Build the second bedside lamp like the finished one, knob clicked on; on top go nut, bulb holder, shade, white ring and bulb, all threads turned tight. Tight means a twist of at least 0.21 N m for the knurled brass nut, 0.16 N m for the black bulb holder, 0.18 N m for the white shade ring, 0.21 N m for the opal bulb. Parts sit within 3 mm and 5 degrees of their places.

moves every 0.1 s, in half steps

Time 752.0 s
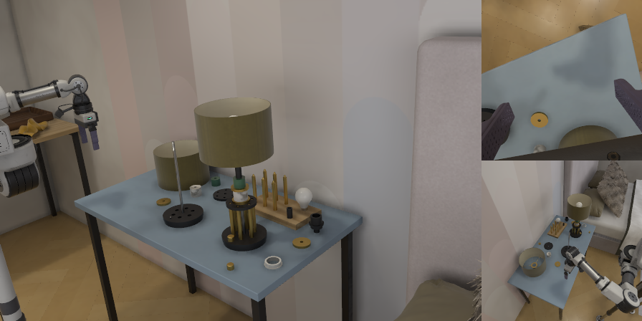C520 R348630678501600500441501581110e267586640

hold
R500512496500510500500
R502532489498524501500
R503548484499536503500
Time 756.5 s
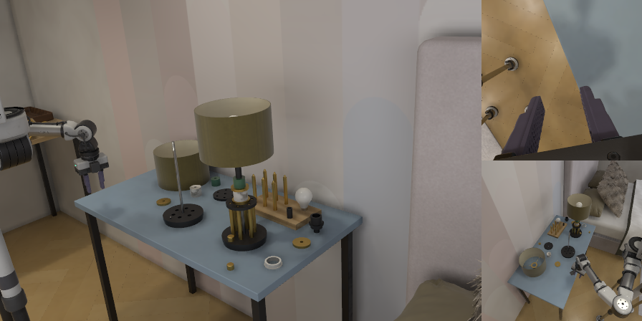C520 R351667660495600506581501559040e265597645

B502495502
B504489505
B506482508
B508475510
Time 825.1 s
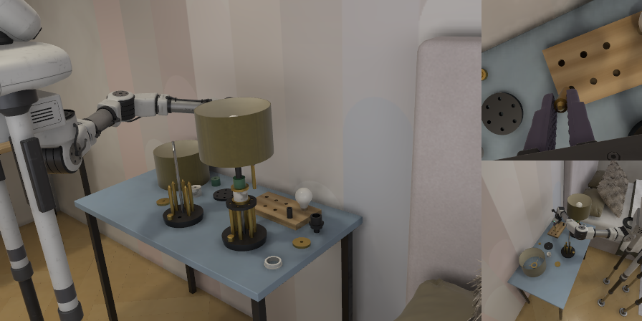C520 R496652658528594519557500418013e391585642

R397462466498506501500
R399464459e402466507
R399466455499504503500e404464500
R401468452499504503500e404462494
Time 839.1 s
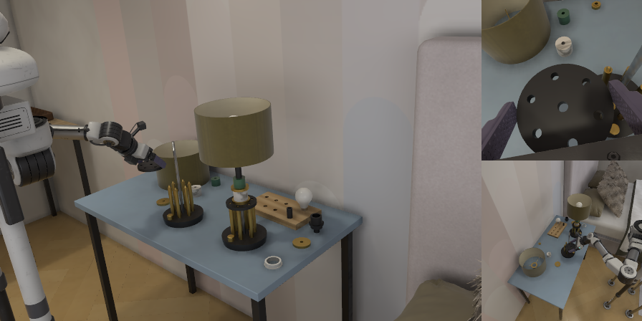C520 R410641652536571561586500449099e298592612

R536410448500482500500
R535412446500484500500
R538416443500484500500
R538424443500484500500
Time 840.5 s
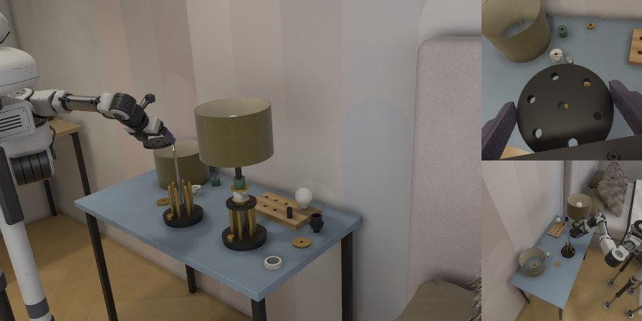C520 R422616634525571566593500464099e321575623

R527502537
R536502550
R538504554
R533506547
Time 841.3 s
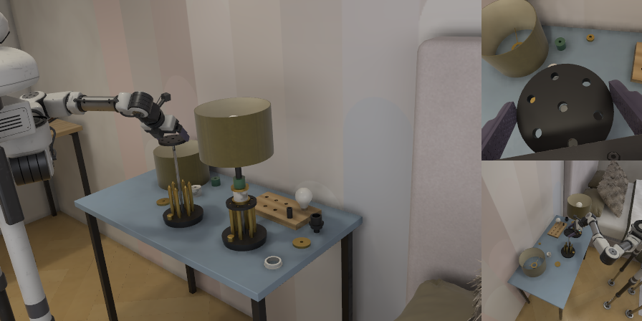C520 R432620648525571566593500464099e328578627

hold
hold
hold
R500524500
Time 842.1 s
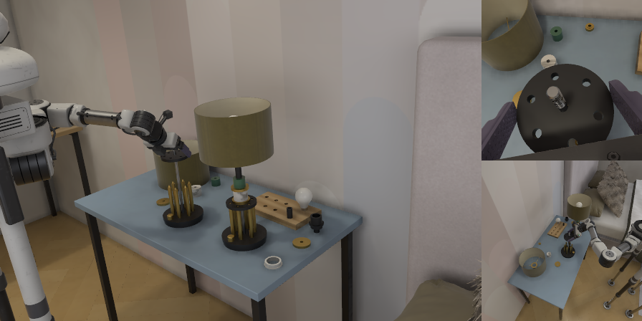C520 R432637648526571566593499464099e328585628

R501590497
R500588500
R500584500
R499572498
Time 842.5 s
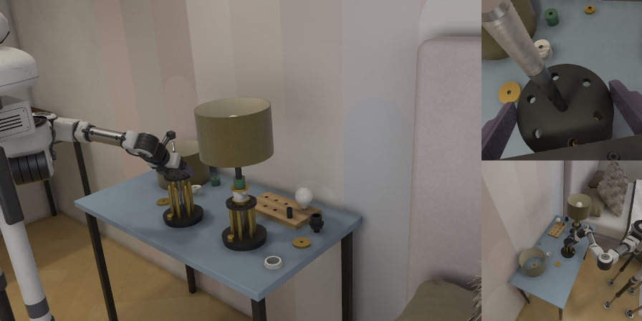C520 R432654648526571566593499464099e330595629

R499556498
R499540498
R502528499
R502514499
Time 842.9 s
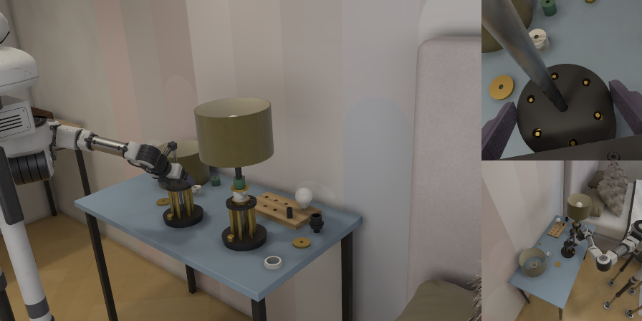C520 R432662648526570566593500464099e331600629

hold
R499504498
hold
hold
R500506500498500501511
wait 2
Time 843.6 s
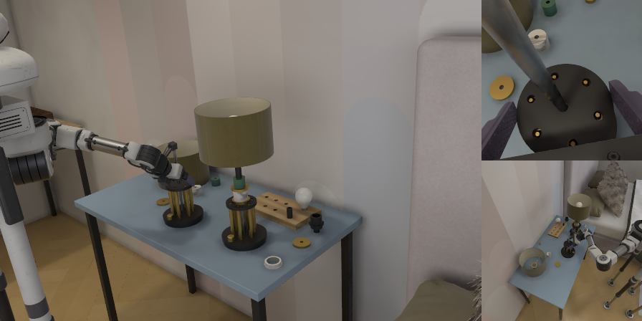C520 R432662648526570566593500464099e331600629

hold
hold
hold
R496490491
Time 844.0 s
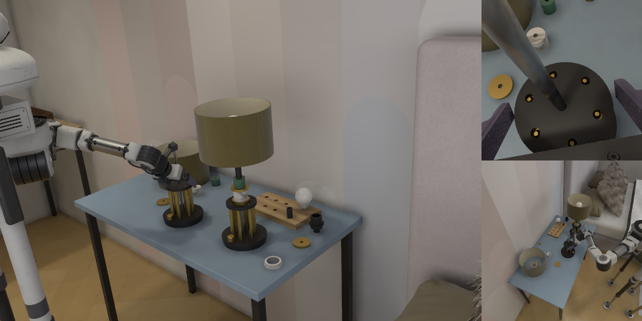C520 R432663648526571566593500464110e331601629

R491478476
R489474459499500503500
R489480449498502505500
R496496438496508506462
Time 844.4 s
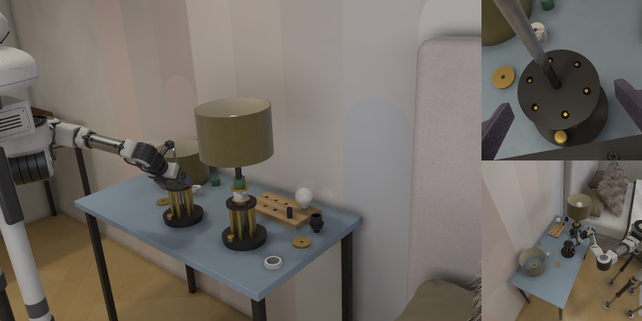C520 R430658639525572565593501463110e331598629

R503512428494516507500
R515528426494524507500
R530536431495526504500
R545540443497526503500
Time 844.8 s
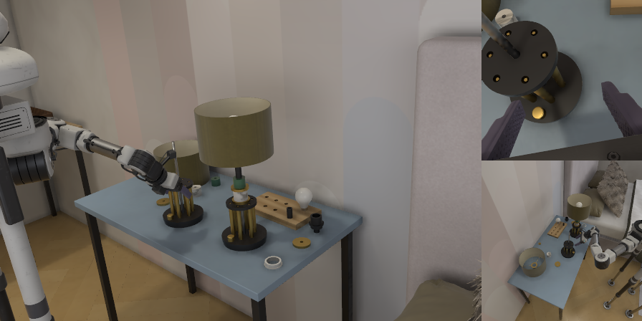C520 R434664625532575558586503449077e335600630

R558538455496526501500
R568536470497526499500
R575532489497526499500
R584526507499528498500
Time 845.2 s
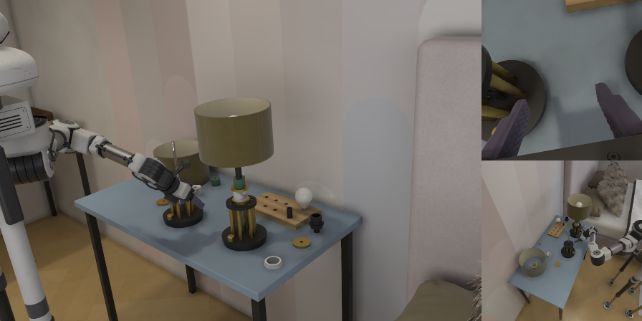C520 R448671621542576550575502434072e344604631

R592520523503528492500
R585514532505522490500
R566508533505510490500
R541502525505502492500
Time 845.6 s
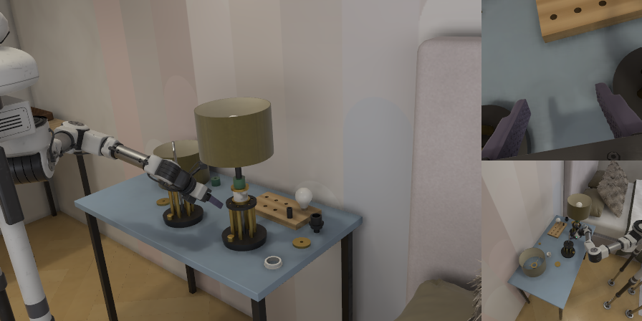C520 R464674626552572547567500426072e352606631

hold
hold
hold
hold
hold
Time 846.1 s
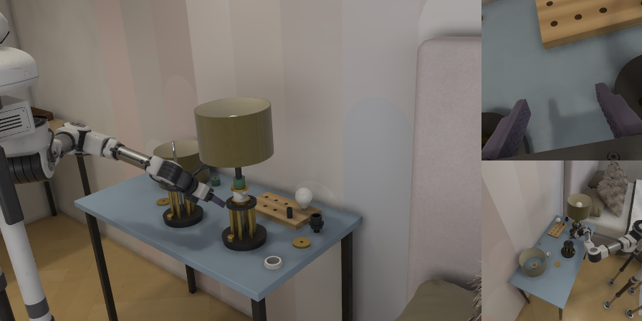C520 R465674627553571547567500426072e353607631

R502500499e488530496
Re483558489
Re477576483
R501498502e477578479
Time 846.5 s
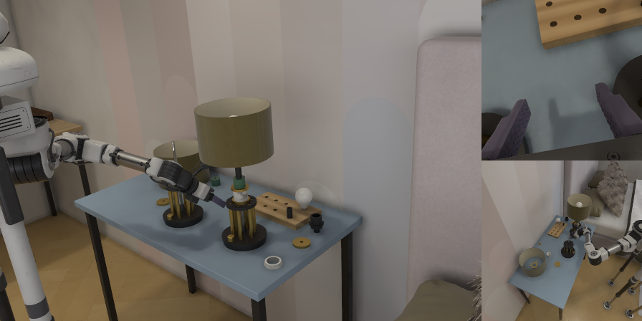C520 R465674627553571547567500426072e350616629

Re480578475
Re482580470
R502500499e487580466
Re491574465
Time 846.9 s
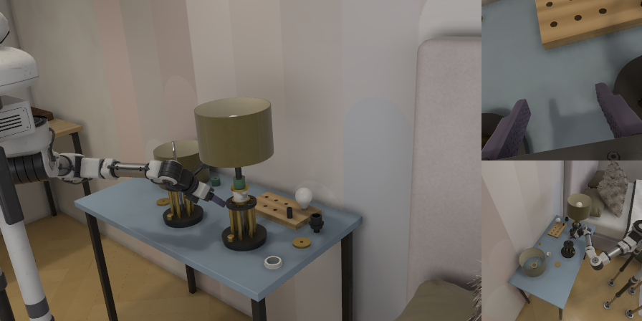C520 R465674627552571547567500426072e347632624

hold
hold
hold
hold
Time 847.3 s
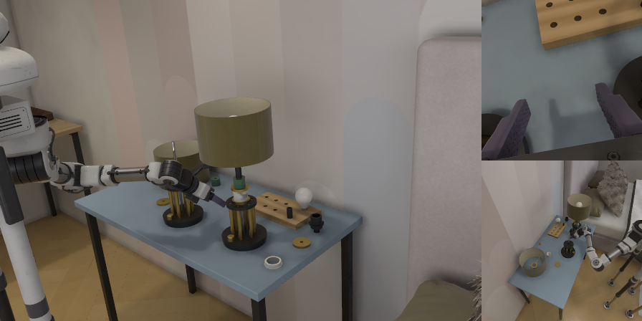C520 R465674627552571547567500426072e346637621

R496502472
R491506441e505522490
R488510412500498500500e515534484
R490510399500496500500
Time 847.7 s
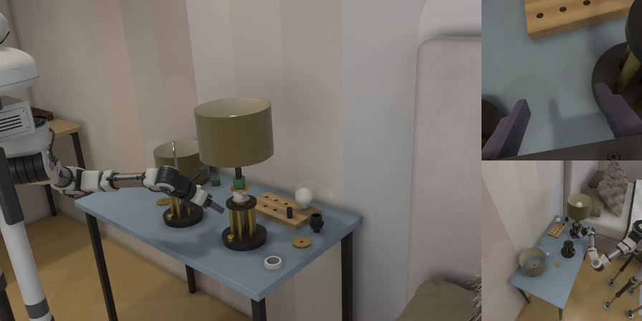C520 R463675615552571548567500426072e348641619

R497510390500496500500
R505508389500496500500
R517506393500494500500
R530506397500494500500e587538465
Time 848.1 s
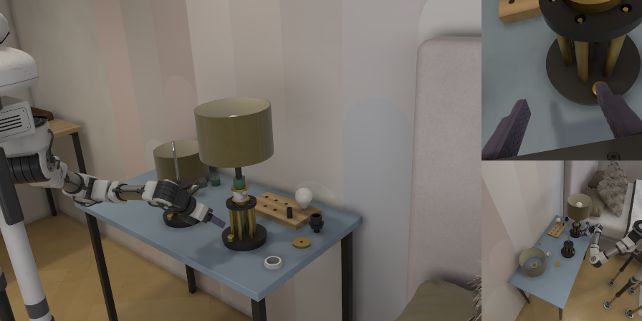C520 R465676593550571550570500429072e359647615

R541504412
R550502428500496500500
R561500445
R572502452499496498500
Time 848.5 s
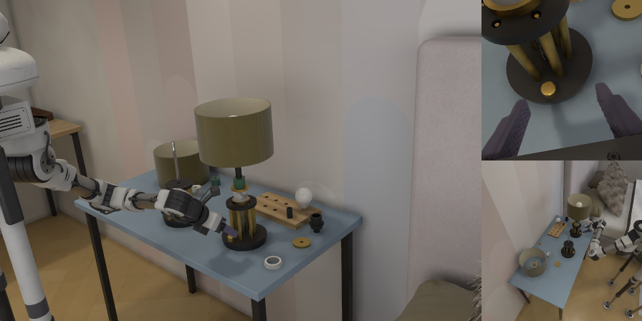C520 R476677579549571551572500430072e378652607

R580504468
R586508478499496498500
R592512493
R597514502502496499500
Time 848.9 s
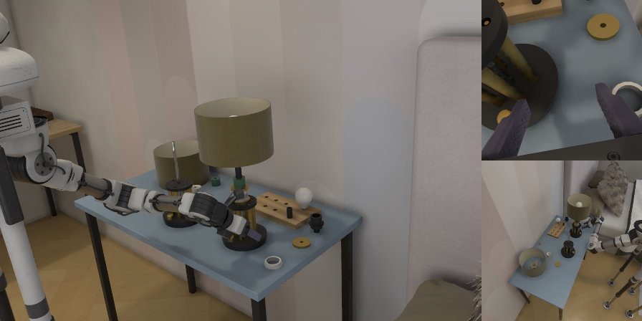C520 R493679575548571552574500433072e394651600

R601516513
R606520520499496498500
R608524530499496498500
R607524534499496498500
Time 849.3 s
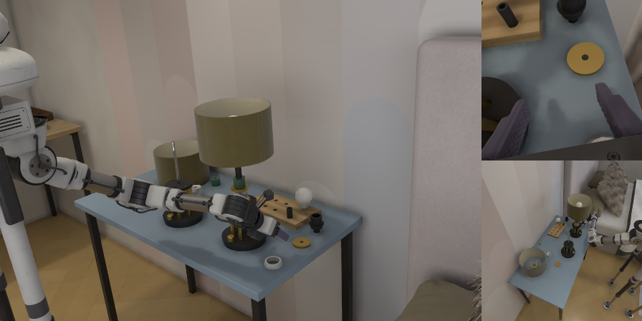C520 R514684579546571554576500435072e408646594

R604526538499496498500
R597526536
R576524531499498498500
R554520524
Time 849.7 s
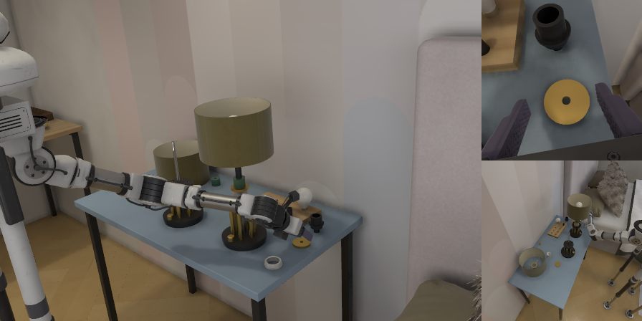C520 R531689585544571555578500437072e420640584

R527512515
hold
hold
R501498502
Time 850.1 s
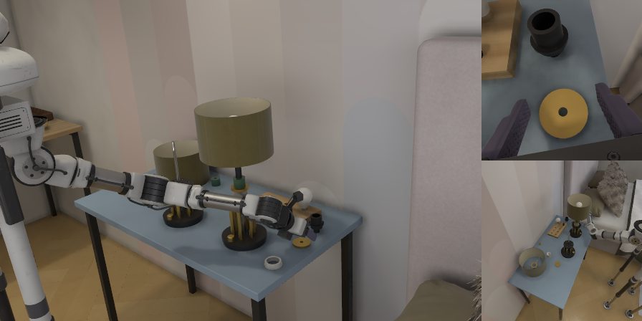C520 R534690586545571555578499437072e422639582

hold
hold
hold
R503500501
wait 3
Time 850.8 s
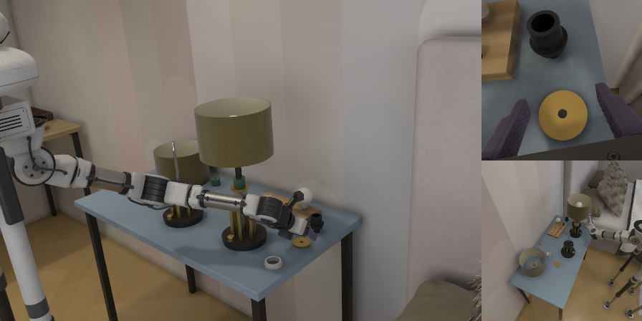C520 R534690587545571555578499437072e422639582

R496514500
R491526499501498502500
R492532501
R496524501
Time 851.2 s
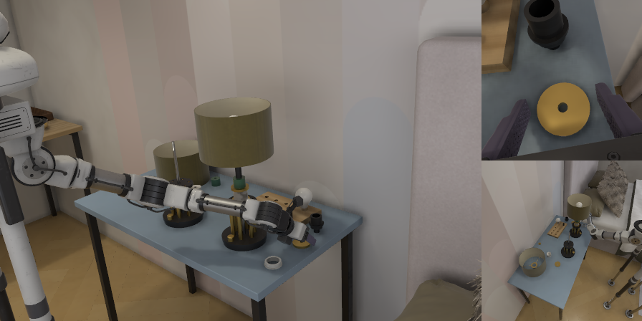C520 R533695587544571555578500438072e422640581

R498514501
hold
hold
R500500500500500500460
R500500500500500500460
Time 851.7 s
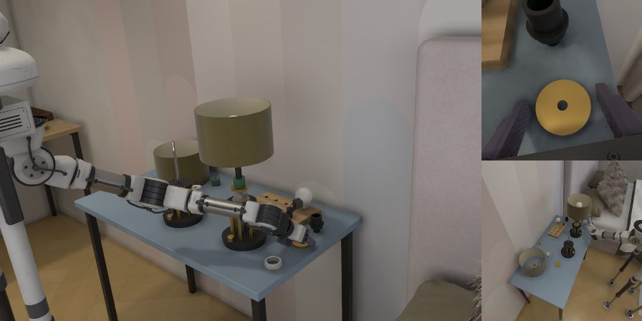C520 R533696587544571555578500438072e422641581

R500500500500500500460
R500500500500500500460
R500500500500500500490
R500500500500500500490
R500500500499500498490
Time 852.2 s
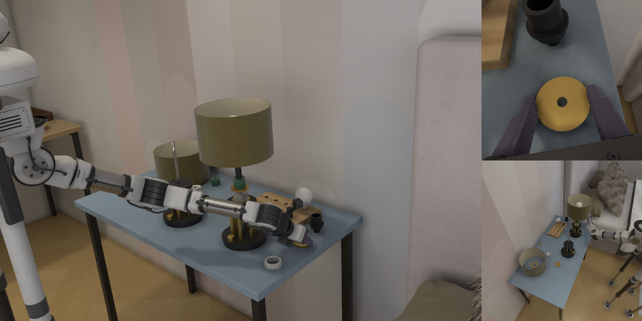C520 R533696587544571555578500438053e422641581

hold
hold
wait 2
R494484496499500503500
R482470487497498503500
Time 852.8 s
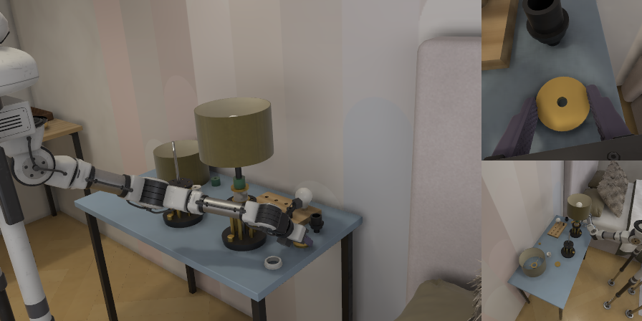C520 R532696586544571555578500438053e421641581

R460452472493498505500
R436446456488496509500
R420440447486494509500
R412440443485494512500
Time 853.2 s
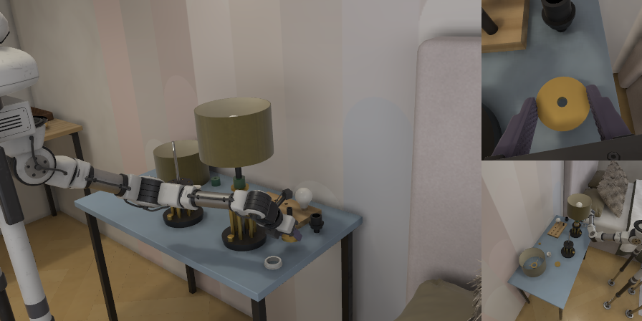C520 R521685578539577550580499439053e416642587

R409438447485494512500
R410434448486494514500e484502519
R410432453487494511500e487500516
R410428459491494510500
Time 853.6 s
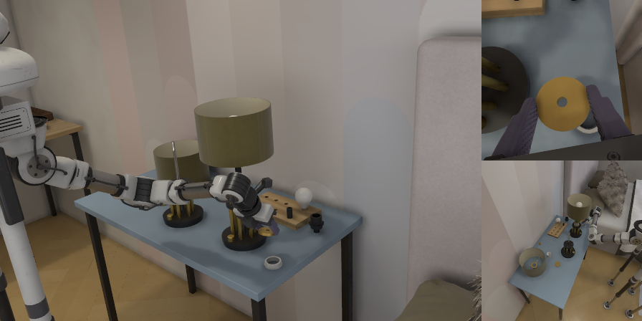C520 R503672568532584544582499442053e412644591

R412424465496494506500e497468531
R415420472499494503500e509402569
R417418484501494502500e511356586
R415420496500492504500e504348578
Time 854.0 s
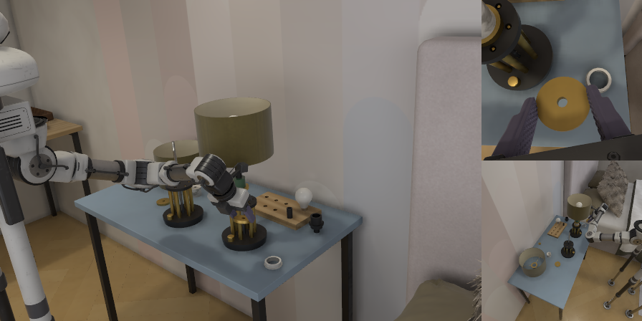C520 R487656562529585544584500445053e412628602

R417422506500492504500e491364561
R420424513501494504500e479378553
R427428523501494504500e470380545
R433434532
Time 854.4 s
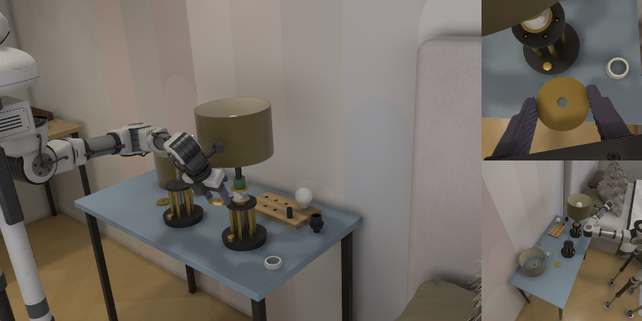C520 R471641564526585545586501448053e409603614

R435438542501494502500e439372542
R436444552503494501500e422348538
R438446562506494498500e409342526
R439456566506494498500e400392525
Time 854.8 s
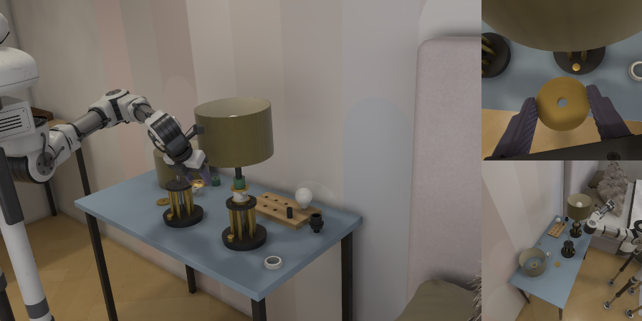C520 R458629573524585547587502451053e394577621

R442460578507494497500e396432524
R441464587509494496500e387468530
R442468597509494495500e378486527
R442474601509494495500
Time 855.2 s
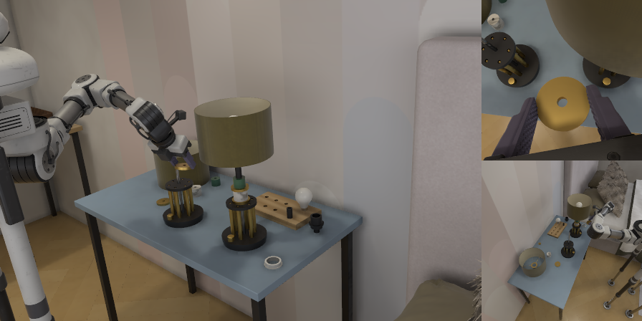C520 R446622590525581553589502455053e371568626

R446478606511494494500
R447482608511496496500
R449484609511496496500
R449488609509494495500
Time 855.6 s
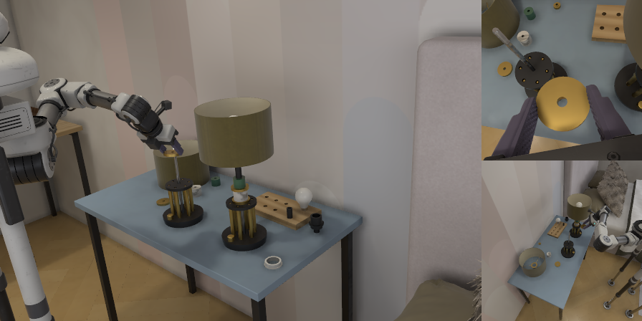C520 R435618612526576559591502458053e345570628

R452490610509496495500e382514482
R455494607509498495500
R463494589509500495500
R475496563507500495500
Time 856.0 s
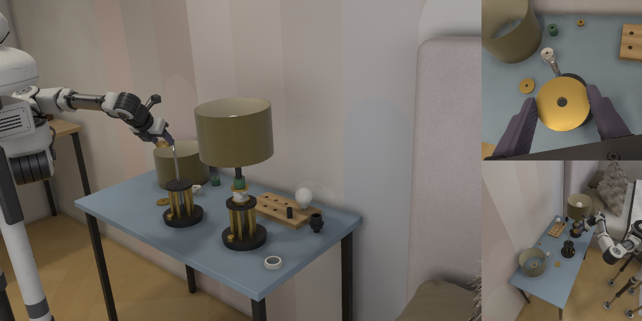C520 R426617633528572564592501460053e324574624

R487498535
hold
hold
hold
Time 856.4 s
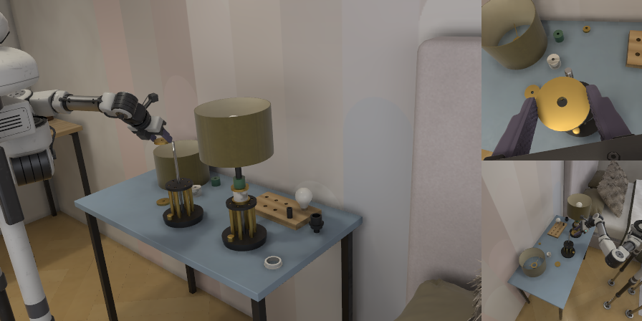C520 R424617638528571565592500460053e320575623

hold
R516502520
R531504537499500498500
R537508546
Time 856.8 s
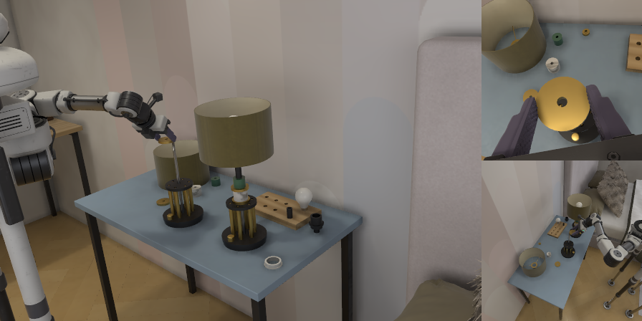C520 R428617643529571565592500460053e322576624

R532508539
R519514523
R507520508
R500516500
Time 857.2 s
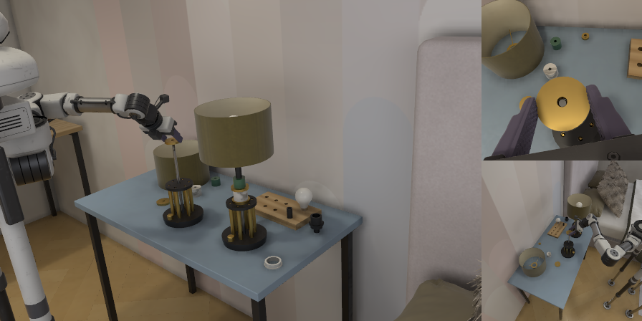C520 R431621647529571565592500460053e326578626

hold
hold
hold
hold
R500522500
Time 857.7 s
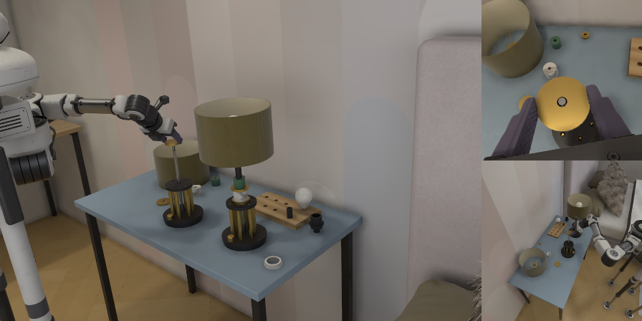C520 R431621647529571565592499460053e326579626

R500548500
R499572498
R499580498e507538506
R499584498e507540506
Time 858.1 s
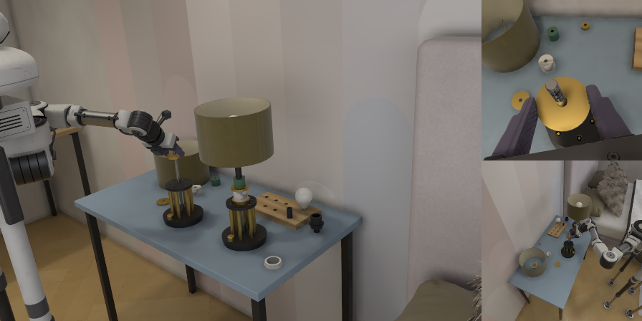C520 R431636647529570565592500460053e326585627

R499584498e504542505
R499584498e506544504
R499582498
R501566497
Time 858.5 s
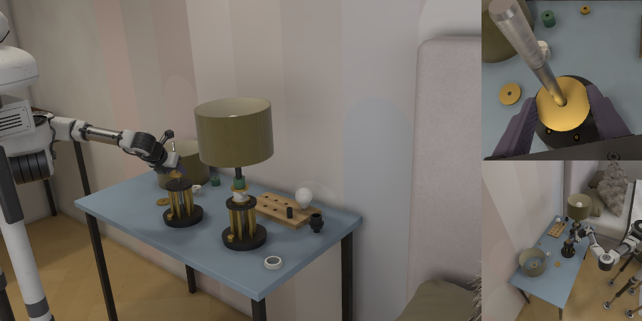C520 R431653647529570565592500460053e328594628

R501552497
R499536498
R499526498
R499514498
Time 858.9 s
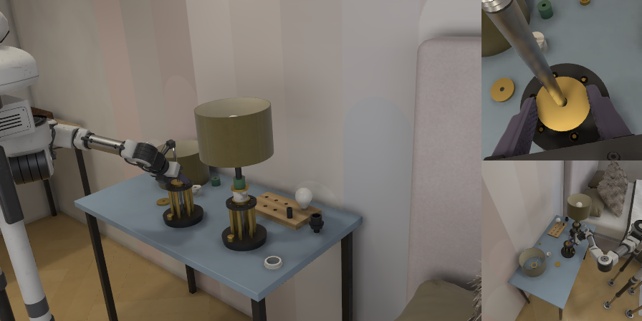C520 R431660647529570565592500460053e328599628

hold
hold
R501506497498500501515
hold
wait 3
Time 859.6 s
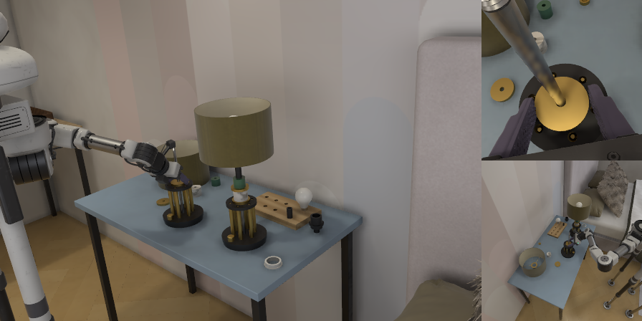C520 R432660646529570565591500460064e329599628

hold
R491496493
R485480478497500499500
R478464470497502499500
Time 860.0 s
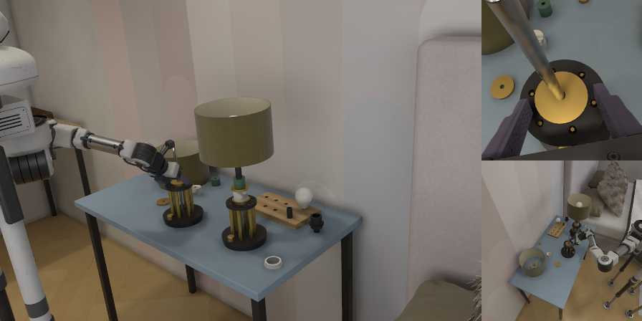C520 R431658644529570565591500460068e328598628

R471456475496504500500
R465464487496506501492
R461474504496506501500
R458486524496506501500
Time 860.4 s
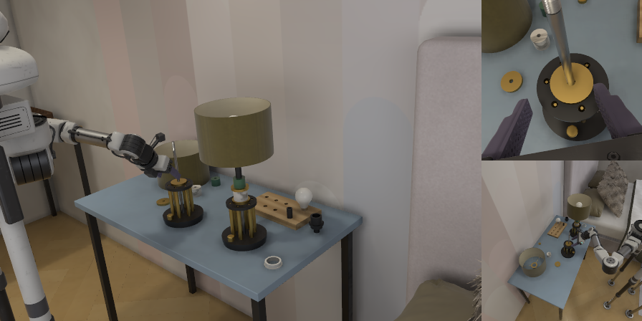C520 R424651641531572562590499456067e319593625

R457496544494508502500
R461508562493508503500
R467518572493510503500
R481526575493510505500
